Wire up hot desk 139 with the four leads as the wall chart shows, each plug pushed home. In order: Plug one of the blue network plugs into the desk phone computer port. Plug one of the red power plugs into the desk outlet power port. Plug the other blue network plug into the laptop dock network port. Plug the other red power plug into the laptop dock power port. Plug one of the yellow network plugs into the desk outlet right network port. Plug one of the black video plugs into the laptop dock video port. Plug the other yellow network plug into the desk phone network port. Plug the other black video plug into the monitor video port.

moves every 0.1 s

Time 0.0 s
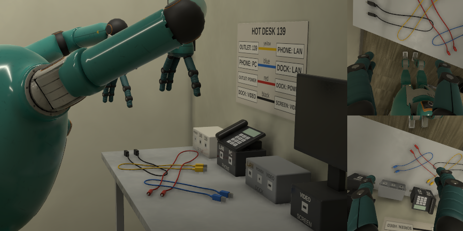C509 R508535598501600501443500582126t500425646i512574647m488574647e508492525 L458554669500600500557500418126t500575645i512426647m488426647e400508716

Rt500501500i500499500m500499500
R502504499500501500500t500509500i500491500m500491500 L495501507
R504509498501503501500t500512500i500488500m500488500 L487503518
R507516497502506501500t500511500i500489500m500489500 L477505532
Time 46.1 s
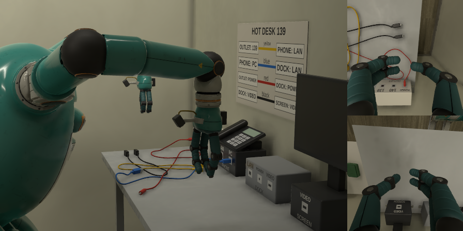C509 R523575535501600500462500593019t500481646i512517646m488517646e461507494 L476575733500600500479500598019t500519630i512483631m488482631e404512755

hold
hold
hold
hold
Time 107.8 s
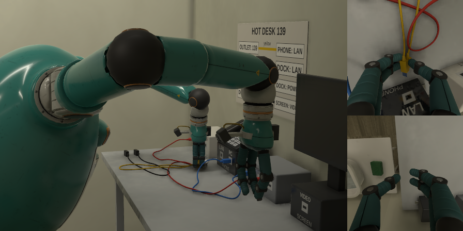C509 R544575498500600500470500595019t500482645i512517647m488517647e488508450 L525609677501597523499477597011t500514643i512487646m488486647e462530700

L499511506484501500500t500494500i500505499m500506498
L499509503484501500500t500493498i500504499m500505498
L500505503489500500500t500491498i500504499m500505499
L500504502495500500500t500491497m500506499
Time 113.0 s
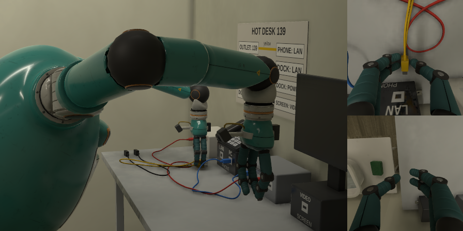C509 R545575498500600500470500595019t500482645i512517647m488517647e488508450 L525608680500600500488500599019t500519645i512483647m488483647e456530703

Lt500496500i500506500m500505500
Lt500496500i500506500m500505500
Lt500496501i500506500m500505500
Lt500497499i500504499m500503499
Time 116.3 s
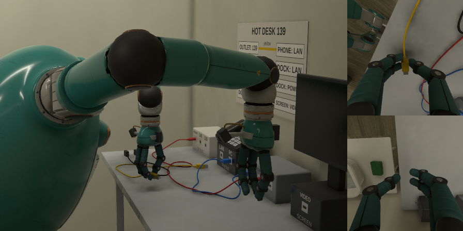C509 R545575498500600500470500595019t500482645i512517647m488517647e488508450 L486605618500600500570500572008t500514645i512491646m488488647e473533691

L500521499t500478489m500519492
L500511500t500480490i500516493m500517493
L500505500t500484493i500512495m500513495
hold
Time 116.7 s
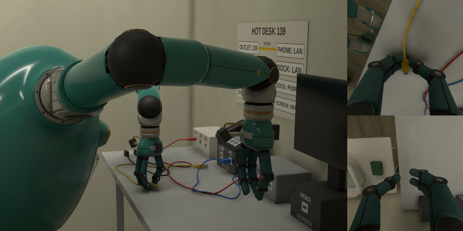C509 R545575498500600500470500595019t500482645i512517647m488517647e488508450 L486611618500600500570500572007t500514645i512491646m488488647e473538691

Lt500483492i500513494m500514494
Lt500481491i500515493m500516493
Lt500478489i500517492m500519492
hold
L501502500m500518492
Lt500486493i500509495m500511495
Lt500501499i500495499m500498499
Lt500511500i500485500m500488500
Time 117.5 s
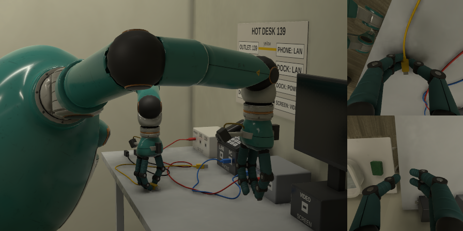C509 R545575498500600500470500595019t500482645i512517647m488517647e488508450 L486611618500600500570500572009t500514645i512490646m488487646e473538691

Lt500513501i500484501m500487501
Lt500513501i500485501m500487501
Lt500510501i500488501m500489501
Lt500508501i500491501
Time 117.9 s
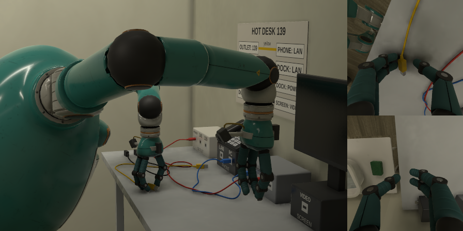C509 R545575498500600500470500595019t500482645i512517647m488517647e488508450 L486611618500600500570500572034t500527645i512475646m488475646e473538691

L500501501t500505501m500494501
L499495501t500496499i500503499m500503499
L499488500t500484496i500512498m500512497
L500478500t500476492i500520495m500520495e501483500
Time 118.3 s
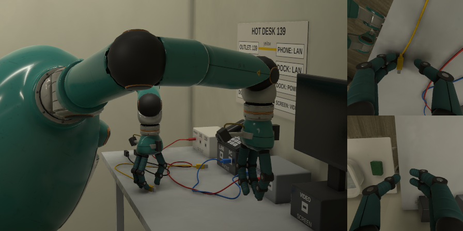C509 R545575498500600500470500595019t500482645i512517647m488517647e488508450 L486609618500600499570500572032t500524644i512475645m488476646e473536691

L500471501t500479492i500517495m500517495e500477500
L500467501t500510504i500493503m500493503
L500469500i500487504
L500481500m500487504
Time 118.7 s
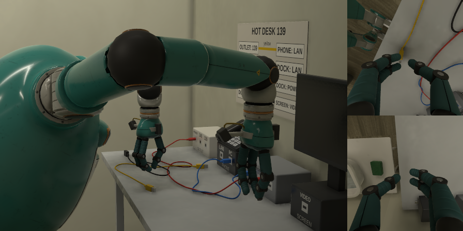C509 R545575498500600500470500595019t500482645i512517647m488517647e488508450 L486595618500600499570500572022t500519644i512480646m488481646e472527692

Li500495501
hold
L500500500
L501500502t500497500i500504500m500503500
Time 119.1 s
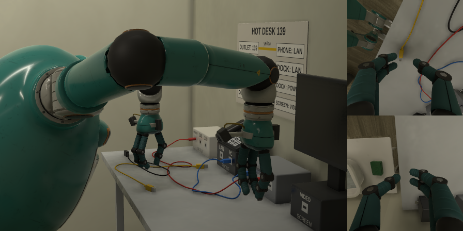C509 R545575498500600500470500595019t500482645i512517647m488517647e488508450 L486594618500600499570500572033t500526646i512475647m488476647e472526692

L508497511501497500500t500494498i500504499m500505499
L516494522501493500500t500497500i500503500m500503500
L525492535500487500500t500493498i500505499m500505499
L531492544500483500500t500487496i500510497m500510497
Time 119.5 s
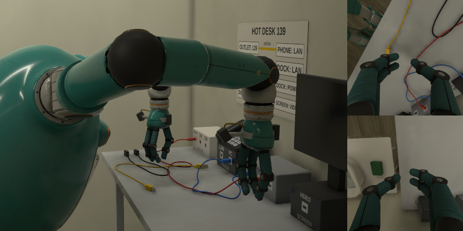C509 R545575498500600500470500595019t500482645i512517647m488517647e488508450 L495591629500600500559500581021t500519644i512480646m488481646e466524697

L535493548500479500500t500501500i500500501m500499500e474490516
L536496549500476500500t500506502i500497501m500497501
L535498548500475500500
L535500548501475500500
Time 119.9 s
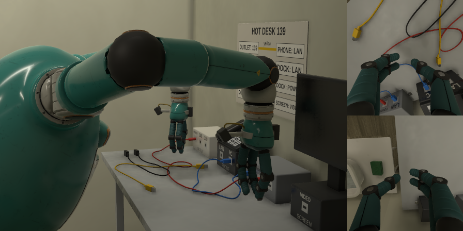C509 R545575498500600500470500595019t500482645i512517647m488517647e488508450 L510589650500600500526501596024t500521645i512480646m488480646e457521702

L535504549501476500500
L535507548500478500500
L535511547500480500500
L533514545501483500500e510507495
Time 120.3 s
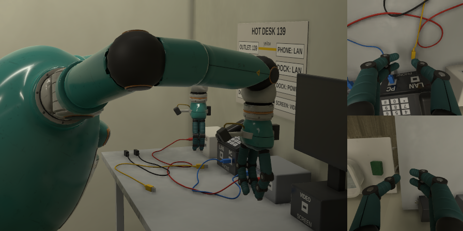C509 R545575498500600500470500595019t500482645i512517647m488517647e488508450 L524592669499600499497501600025t500522645i512479646m488480646e457524702

L525515535501490499500e510506495
L517513523501496499500
L508508511
L503502503
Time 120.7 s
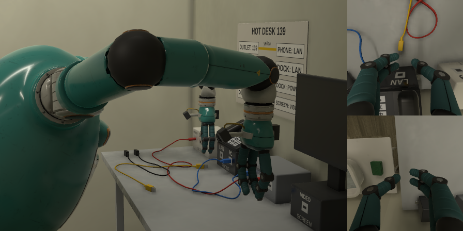C509 R545575498500600500470500595019t500482645i512517647m488517647e488508450 L532597680499600500488500599025t500522645i512479646m488480646e461526701

hold
hold
L495506491507501501500t500496500i500504500m500504500
L490512484515503502500t500495500i500505500
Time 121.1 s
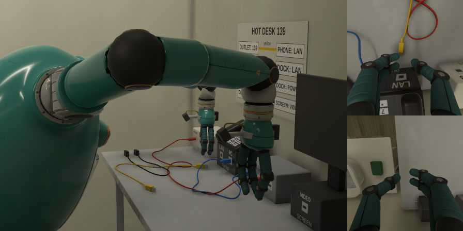C509 R545575498500600500470500595019t500482645i512517647m488517647e488508450 L531598679499600504488496599024t500521645i512480646m488480646e461526700

L488514479521504502500t500495500m500505500
L489514479523505501500i500501500m500501500
L491517483518504501500t500491497i500507498m500507498
L493519488511502500500t500496498i500503499m500503499
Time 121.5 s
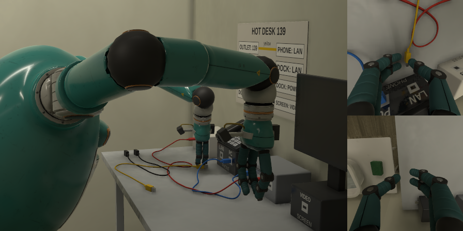C509 R545575498500600500470500595019t500482645i512517647m488517647e488508450 L526606671499593535495464593010t500513644i512486646m488486646e469528695

L495516495505501500500t500490496i500508497m500508497
L498510500t500504502i500499501m500498501
L500505504
L500504505499500500500
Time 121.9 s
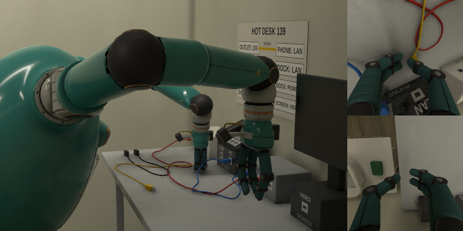C509 R545575498500600500470500595019t500482645i512517647m488517647e488508450 L525610671499593538496462592010t500514645i512487646m488487646e470531694

L500503505i500498501
L500503505t500501500
L499503506499500500500
L499504507497500500500i500498501
